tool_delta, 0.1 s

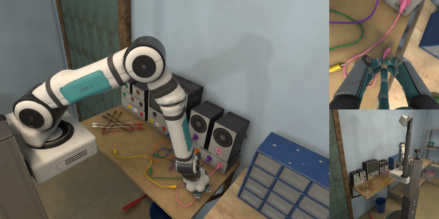R 214 796 597, 37 88 28, 37 13 -92, 16, tips 0 -16 146, 15 -5 146, 9 13 147, -9 13 147, -15 -5 147. Base. Camera 853, 4 55 83, 100 -7 0

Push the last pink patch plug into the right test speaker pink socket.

R501500503502500500500i500500500m500500500r500500500l500500500
